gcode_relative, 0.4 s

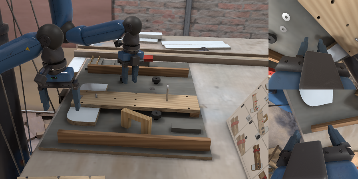R 320 -160 925, 6 2 -100, 95 31 6, 90. L 406 195 877, -2 -5 -100, -64 -77 5, 33. Base. Camera 829 -845 1411, -32 83 -46, 93 37 2

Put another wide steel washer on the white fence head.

T2 G91 G1 X60.7 Y67.1 Z-8.6 A1.7 B-0.3 C2.1 S32.5
